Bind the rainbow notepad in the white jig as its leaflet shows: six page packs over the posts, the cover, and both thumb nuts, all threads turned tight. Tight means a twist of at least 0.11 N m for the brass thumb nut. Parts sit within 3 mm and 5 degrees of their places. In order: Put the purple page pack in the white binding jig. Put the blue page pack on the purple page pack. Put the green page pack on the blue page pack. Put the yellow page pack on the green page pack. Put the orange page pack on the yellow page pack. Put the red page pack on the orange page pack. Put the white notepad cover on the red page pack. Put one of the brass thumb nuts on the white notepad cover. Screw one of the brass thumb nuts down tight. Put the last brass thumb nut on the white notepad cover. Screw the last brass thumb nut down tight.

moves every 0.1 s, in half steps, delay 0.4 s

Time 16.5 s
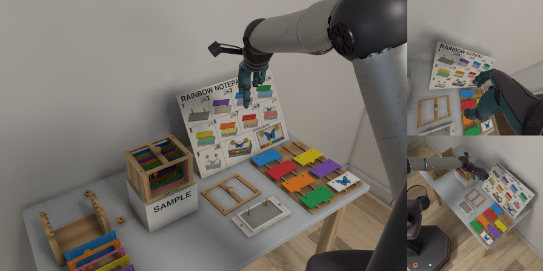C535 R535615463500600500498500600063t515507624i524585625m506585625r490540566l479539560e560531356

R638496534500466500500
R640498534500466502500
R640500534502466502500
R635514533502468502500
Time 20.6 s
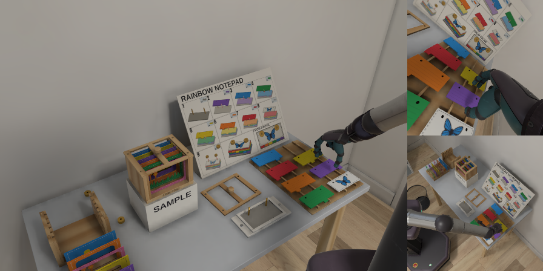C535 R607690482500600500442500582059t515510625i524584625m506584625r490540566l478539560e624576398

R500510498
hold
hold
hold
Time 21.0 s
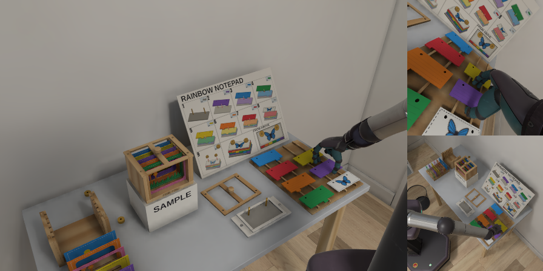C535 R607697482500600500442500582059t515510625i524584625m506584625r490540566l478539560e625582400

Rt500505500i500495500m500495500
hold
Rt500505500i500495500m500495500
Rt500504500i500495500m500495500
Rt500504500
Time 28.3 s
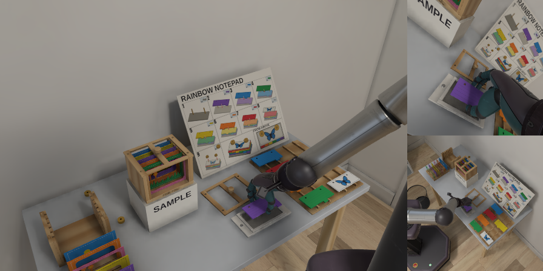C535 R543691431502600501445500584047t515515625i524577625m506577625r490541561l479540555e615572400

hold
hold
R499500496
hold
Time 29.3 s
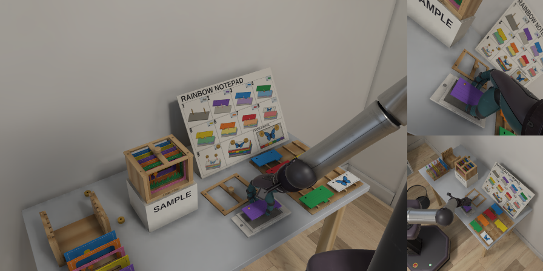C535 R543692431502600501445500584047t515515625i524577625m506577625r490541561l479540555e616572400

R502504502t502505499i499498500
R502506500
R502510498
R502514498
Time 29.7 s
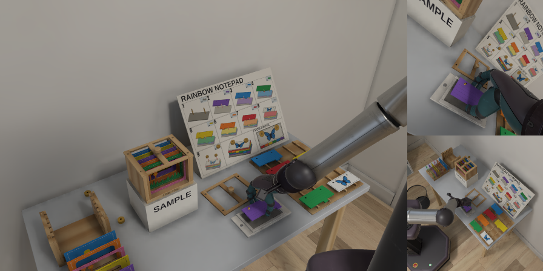C535 R543693431502600501445500584047t515515625i524577625m506577625r490541561l479540555e616573400

R502514498
R500512498t499505500i500497500
hold
hold
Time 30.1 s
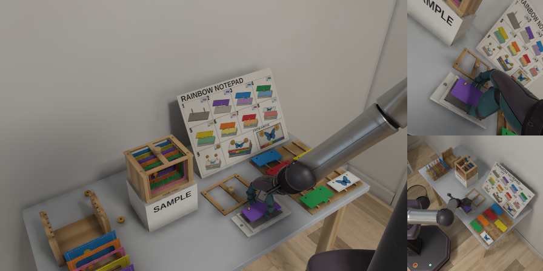C535 R543695431502600501445500584047t517515624i524577625m506577625r490541561l479540555e616575401

R502500498
hold
hold
hold
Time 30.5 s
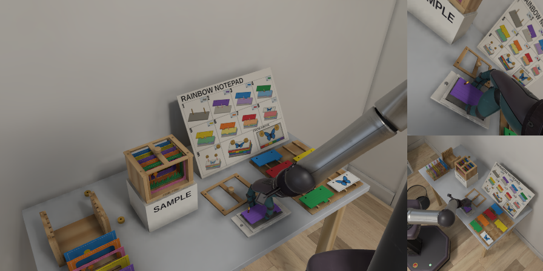C535 R543696431502600501445500584047t516515625i524577625m506577625r490541561l479540555e616577401

Rt500502500i500499500m500499500
Rt501500500i500499500m500499500
Rt500498500i500502500m500502500
Rt500496500i500505500m500505500
Rt500495500i500507500m500507500r500500501l500500501
Rm500505500r500500502l500500502
Rt500498500i500502500
Rr500500502l500500502
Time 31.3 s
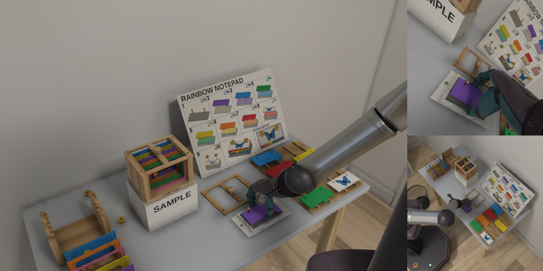C535 R543696431502600501445500584050t516513625i524578626m506578625r490541561l479540555e616577401

R502488498r500500502e503494496
R502472498e503476490
R503450504r500500502l500499501e495452480
R504432512e486428472
R509432535r500499501e478424469
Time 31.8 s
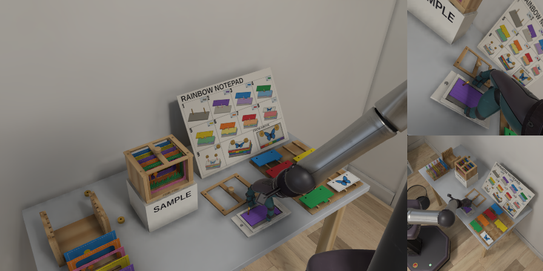C535 R543696431502600501445500584060t516509625i524584626m506584625r490541563l478540557e616577401

R515444569l501500501e471436476
R523464600
R528480619498502502500
R530490623
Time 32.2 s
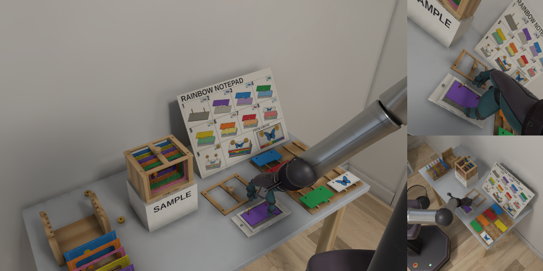C535 R543690432502600502445500584060t516509625i524584626m506584625r490541566l478539559e616570399

R530494623500504502500
R530496623
R528496623
R529496625500502500500
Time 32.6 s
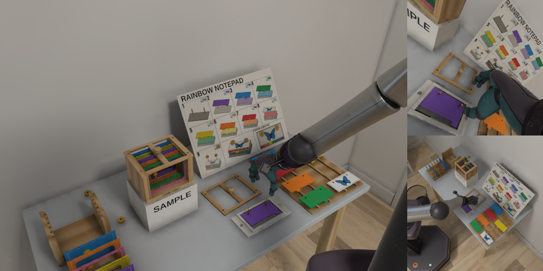C535 R546683446502600501445500584060t516509625i524584626m506584625r490540566l479539560e609561396

R528498623500502502500
R527504615e427570530
R525512602e454578530
R519520580502502500500e469576528
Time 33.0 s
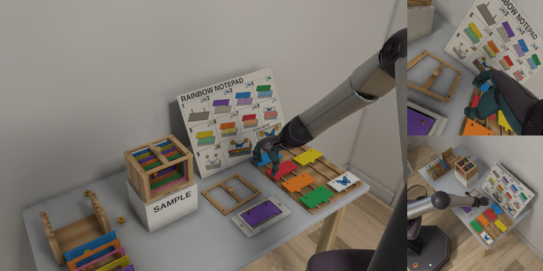C535 R551682468501600500447500585060t516509625i524584626m506584625r490540566l479539560e593561398

R514524561
R511528537
R509526521
R507518509
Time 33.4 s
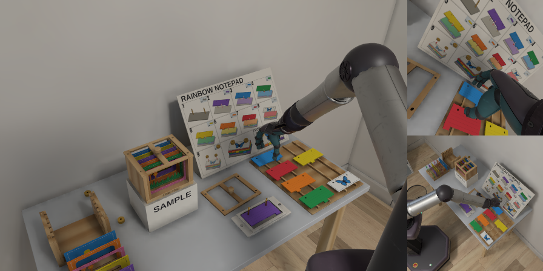C535 R556683489500600500447500585060t516509625i524584626m506584625r490540566l479539560e580571403

R504510501
hold
hold
hold
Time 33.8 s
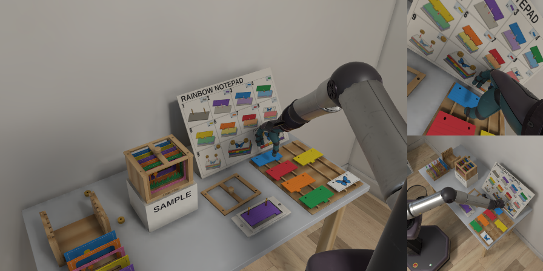C535 R558688498500600500448500586060t516509625i524584626m506584625r490540566l479539560e578582406

hold
R502508498
R502518498
R502528498
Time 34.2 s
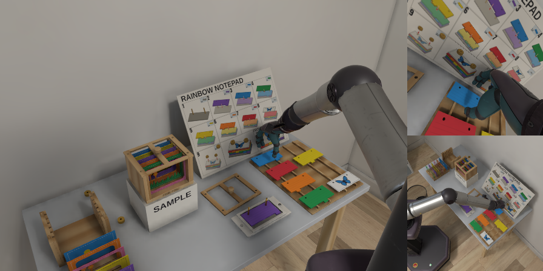C535 R558689498500600500448500586060t516509625i524584626m506584625r490540566l479539560e578583407

R502532498
R502530498
R502526498
R502518498
R502512498
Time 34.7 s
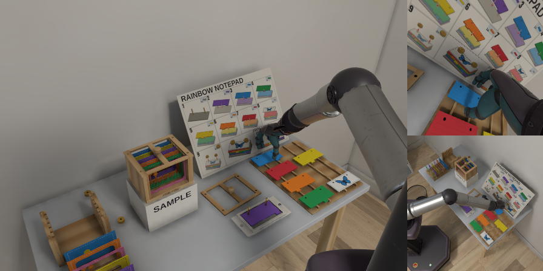C535 R558693498500600500448500586060t516509625i524584626m506584625r490540566l479539560e579586408

hold
hold
hold
hold
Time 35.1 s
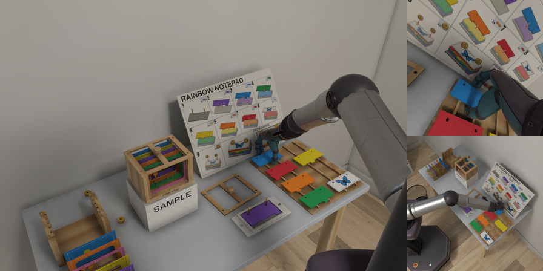C535 R558697498500600500448500586060t516509625i524584626m506584625r490540566l479539560e579588408

Rt499504500i500496500m500495500
hold
Rt500504500i500495500m500495500
Rt500504500i500495500m500495500
Rt500504500i500495500
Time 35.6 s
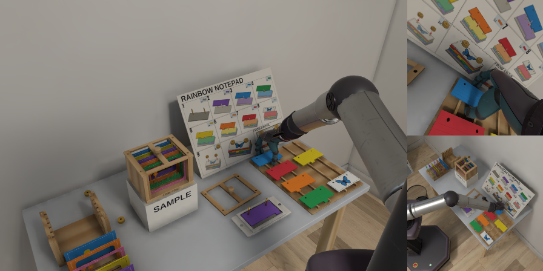C535 R558698498500600500448500586058t515510625i524583626m506583625r490540566l479539560e580589408

Rt500504500
Rt500503500i500499500m500499500l500500499
Rt500504500i500499500r500500498l500500498
Rt501505499i500497499m500498499r500500497l500500497
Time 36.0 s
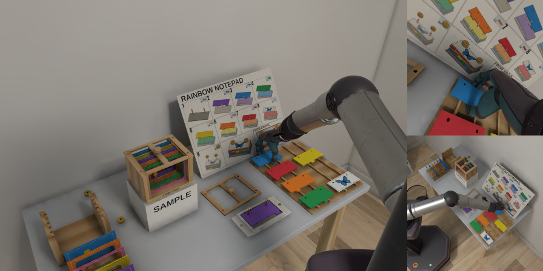C535 R558698498500600500448500586048t515514625i524577626m506577625r490540566l479539560e580589408

R502494498
R502488498r500500497l500500498
R502476498
R502466498
R502458498t500505500m500498500r499501499l500501499
R502462498
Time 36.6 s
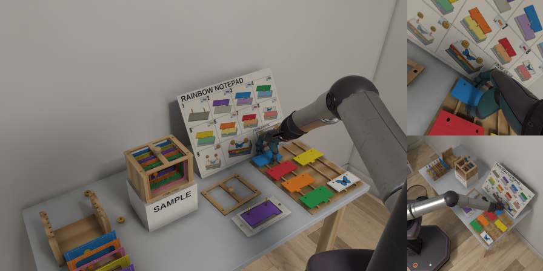C535 R558698498500600500448500586047t515514624i524576625m506576625r491540563l479539557e580589408

hold
hold
hold
hold
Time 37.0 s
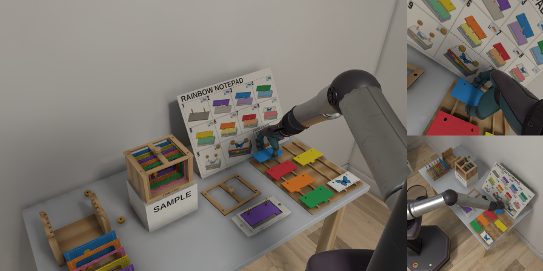C535 R558692498500600501448500586047t515514624i524576625m506576625r490540561l478540555e579584407

R499480492
R497464480
R490454457
R487456429
R481466402e520414465
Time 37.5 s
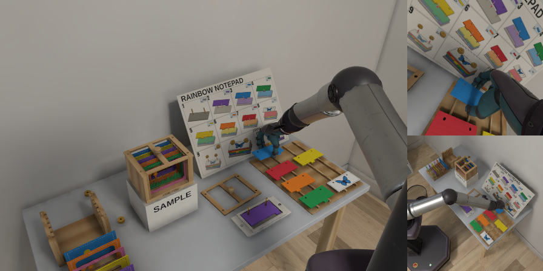C535 R558691498500600500448500586047t515514625i524576625m506576625r490541561l478541555e579583407

R476476382500498500500
R473488370
R472496366498498498500
R472500364498498498500
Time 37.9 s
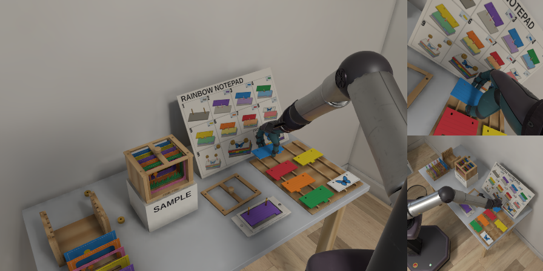C535 R556684490500600501448499586047t515514625i524576625m506576625r490541561l478541555e580574404

R470500365500496498500
R470500365
R469500369
R472504381500498500500
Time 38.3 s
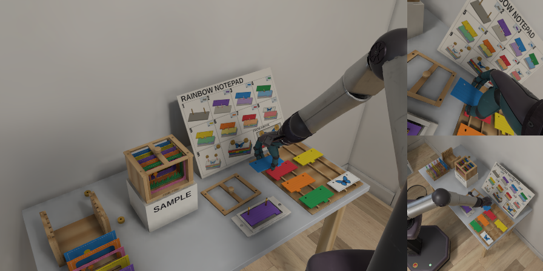C535 R551682466501600501448500585047t515514625i524576625m506576625r490541561l478541555e596560397

R476510396e541524503
R481518420e529532508
R486524441500498500500
R493526465
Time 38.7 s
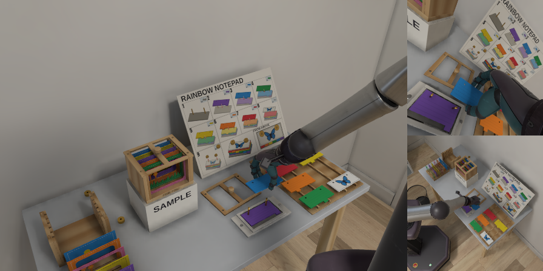C535 R546683443502600501446500584047t515514625i524576625m506576625r490541561l478541555e612562396

R497524480
R499516492
hold
hold
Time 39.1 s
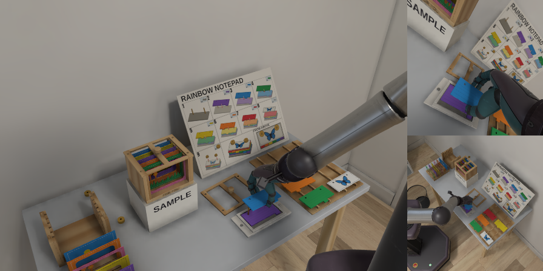C535 R543686433502600501446500584047t515514625i524576625m506576625r490541561l478541555e616567397

hold
R502502498
R504506497
R504510497
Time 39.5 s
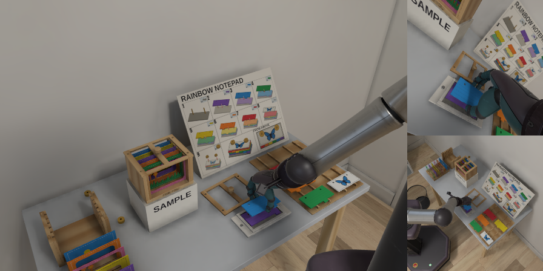C535 R543689431502600501446500584047t515514625i524576625m506576625r490541561l478541555e617570398

R502508498
R502506498
R501504496
R503502496
R506502499
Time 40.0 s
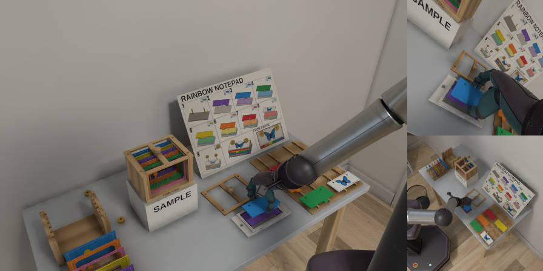C535 R543690431502600501446500584047t515514625i524576625m506576625r490541561l478541555e617571399

R504502503
R501502506
R496502501
R494500497
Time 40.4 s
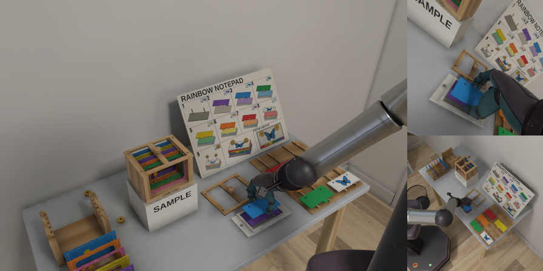C535 R543691431502600501446500584047t515514625i524576625m506576625r490541561l478541555e617573399

R497500494
R501500496
R503500496
hold
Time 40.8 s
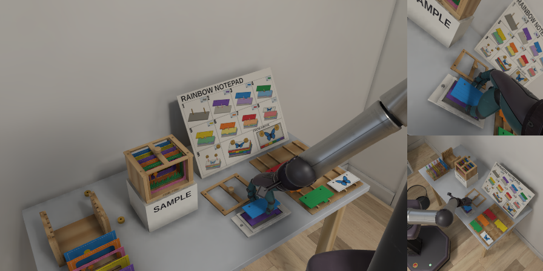C535 R543691432502600501446500584047t515514625i524576625m506576625r490541561l478541555e617573399

hold
hold
R501500496
R501502496
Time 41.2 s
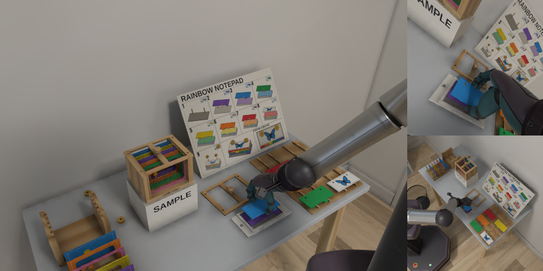C535 R543692431502600501446500584047t515514625i524576625m506576625r490541561l478541555e617573400

R502502500
R503502504
R502502500
R499502494
R499502496
R502502502
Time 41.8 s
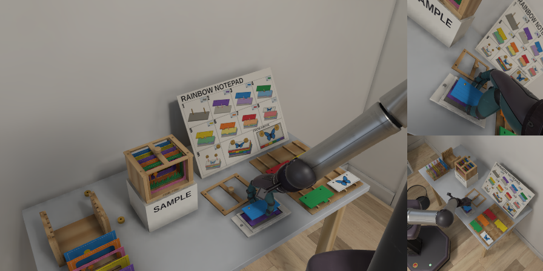C535 R543692431502600501446500584047t515514625i524576625m506576625r490541561l478541555e617574400

R502504502
R502506500
R499510496
R499514496500502500500e505522507
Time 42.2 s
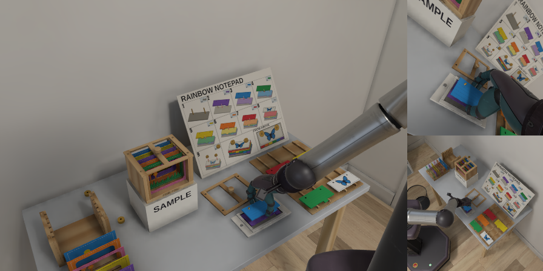C535 R543693431502600501446500584047t515514625i524576625m506576625r490541561l478541555e617574400

R502514498
R502512500
hold
hold
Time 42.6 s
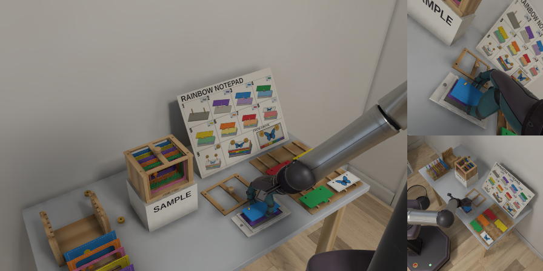C535 R543694431502600501446500584047t515514625i524576625m506576625r490541561l478541555e617576400

hold
hold
Rt500503500i500499500m500499500
Rt499500500i500499500m500499500
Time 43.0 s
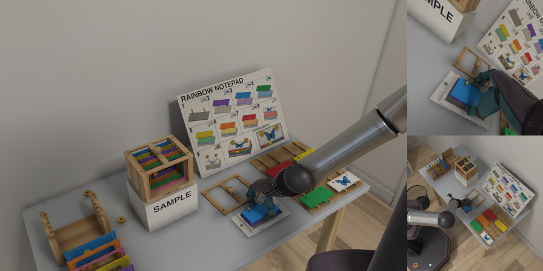C535 R543696431502600501446500584047t515514625i524576625m506576625r490541561l478541555e618579401

Rt500498500i500502500m500502500
Rt500496500i500504500m500505500
Rt500490500i500512500m500511500r500500501l500500501
Rt500493500i500510500r500500502l500499502
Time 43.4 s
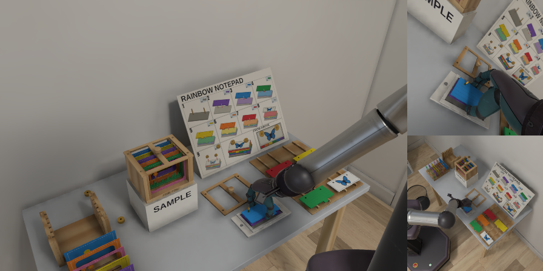C535 R543696431502600501446500584047t515514625i524576625m506577625r490541561l478541555e618579401

Rr500499503l501498503
Rr500500502l501499503
R502488498r500500502
R502470498r500500502
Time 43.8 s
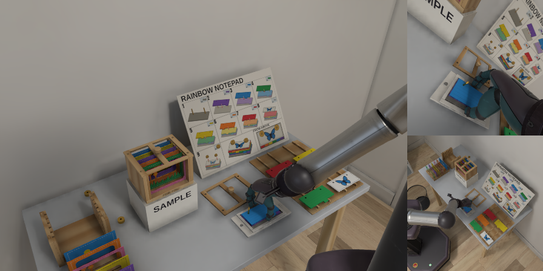C535 R543696431502600501446500584062t515507625i524584625m506584625r490541561l478540556e618579401

R508448499r500500502l500500501
R519430504
R546430514t500501500e520422453
R584446525500498500500
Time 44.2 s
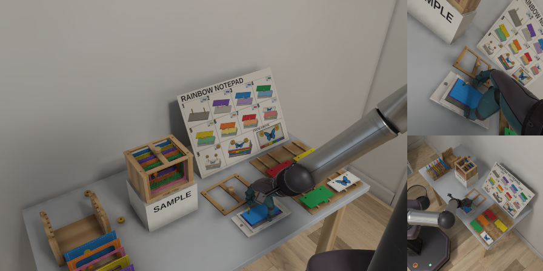C535 R543695431502600501446500584068t515505625i524588625m506588625r490540565l479539559e618577401

R616468535498498502500
R632484539
R634494541498498502500
R634500541
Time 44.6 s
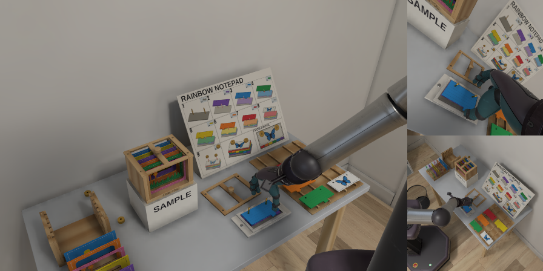C535 R549684434502600501446500584067t515506625i524588625m506588625r490540566l478539560e620565394

R626506538498498502500
R613512534
R592520528
R569526521
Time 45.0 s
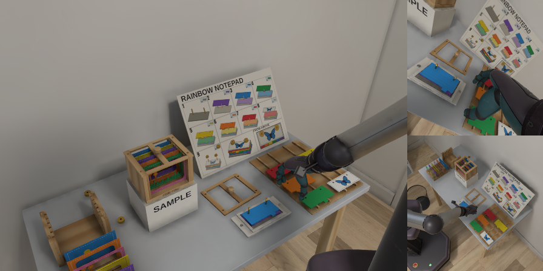C535 R572682441501600500445500583067t515506625i524588625m506588625r490540566l478539560e631560385

R546528514
R525528507
R510520501
R504512499
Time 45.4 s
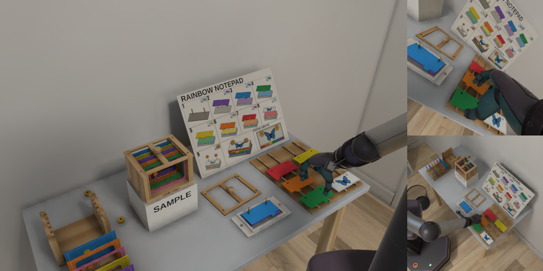C535 R589685446500600500444500583067t515506625i524588625m506588625r490540566l478539560e638563382

hold
hold
hold
R498510498
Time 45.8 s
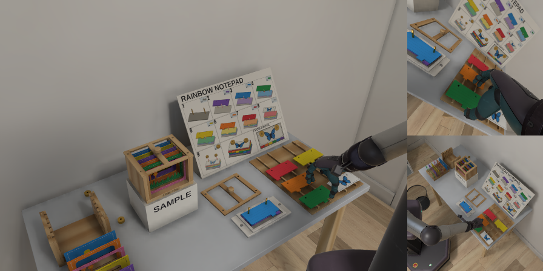C535 R592689447500600500444500583067t515506625i524588625m506588625r490540566l478539560e641567382

R498520498
R500530498
R500530498
R500528498
R500526498
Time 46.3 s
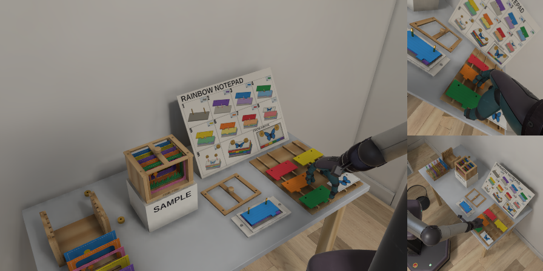C535 R592690447500600500444500583067t515506625i524588625m506588625r490540566l478539560e642569383

R500520498
R502514498
hold
hold
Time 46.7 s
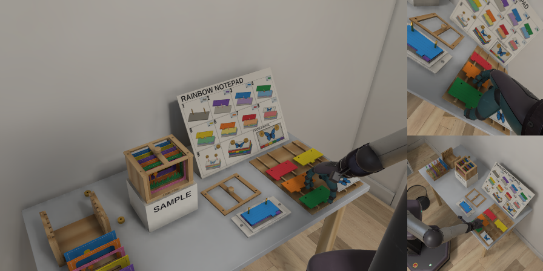C535 R592695447500600500444500583067t515506625i524588625m506588625r490540566l478539560e643573384

hold
hold
Rt500511500i499487500m500488500
hold
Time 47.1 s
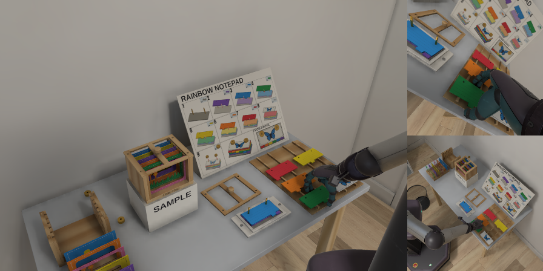C535 R592698447500600500444500583067t515506625i524588625m506588625r490540566l478539560e644576385

Rt500510500i500494500m500490500
Rt500501500i500501500m500500499
Rt501503500i500499500r500500498l501500498
Rt501504500r500500497
Rm500498500l501500497
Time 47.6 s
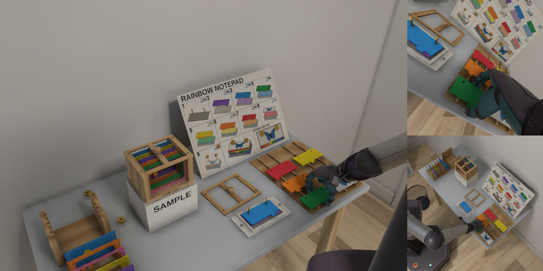C535 R592698447500600500444500583055t515511625i524580625m506580626r490540566l478539560e644576385

R500496498r500500497
R500488498
R500476498r500501498l500501498
R500466498
R500460498
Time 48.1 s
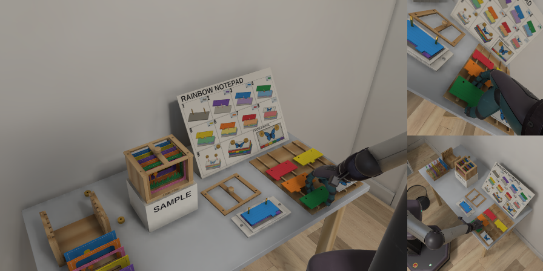C535 R592698447500600500444500583055t515510625i524581625m506581625r490540563l479539557e644576385

R500466500
R500478500
Rt499504500
hold
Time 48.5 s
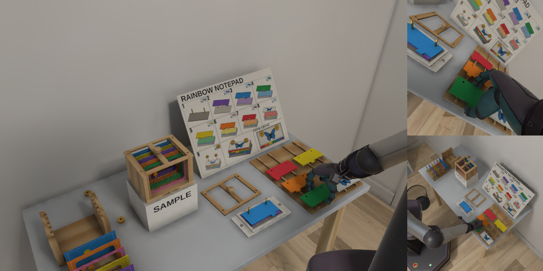C535 R592694447500600500445500583055t515510625i524581625m506581625r490541561l479540555e643571383

hold
R494482497
R485468494
R464458487
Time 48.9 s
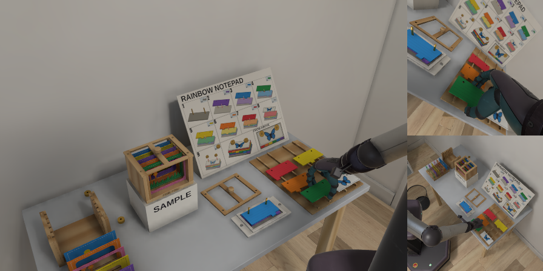C535 R592691447500600500444500583055t515510625i524581625m506581625r490541561l479540555e642569383

R443458479
R417466470500500502500
R401476465e466484515
R390486460498502502500e465494523
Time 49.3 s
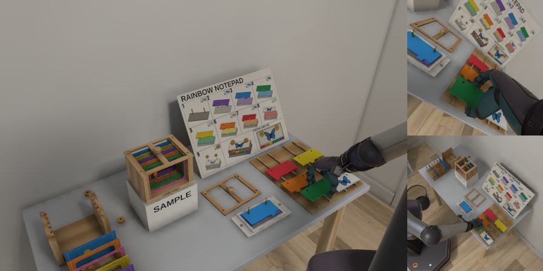C535 R591689447500600500444500583055t514510625i524581625m506581625r490541561l479540555e641567382

R386494459e460506532
R386500459498502502500e457512538
R388504458e453518540
R398508463t501504500
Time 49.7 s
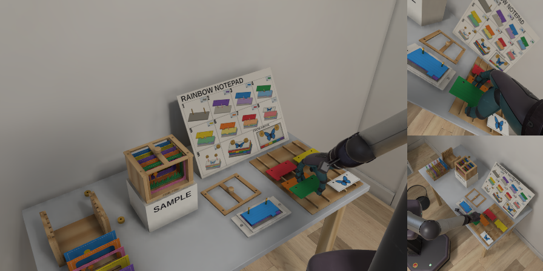C535 R579683443499600500445500583055t514510625i524581625m506581625r490541561l479540555e635561383

R413514467
R434520474
R453524482500502502500
R472524490
